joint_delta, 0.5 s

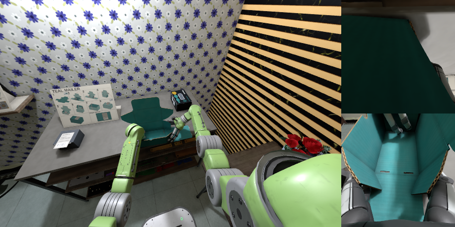R joints 15 27 36 21 89 -119 26, 606 -141 830, 0 77 -64, 100 0 0, 126, tips 18 -75 146, 18 71 147, -18 70 147, -18 -71 148. L joints -18 -2 48 58 13 -89 -48, 635 73 823, 52 6 -85, 2 100 8, 20, tips 18 23 146, 18 -13 141, -18 -17 145, -18 21 146. Torso joints 673. Base. Camera 113 -24 1523, 69 -20 -70, -28 -96 0

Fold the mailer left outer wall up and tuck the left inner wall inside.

R499501497500497506500482t500510503i500488503m500489503r500511502 L496500495499489508505531t500502501i500470508m500493501r500503501 B500500500
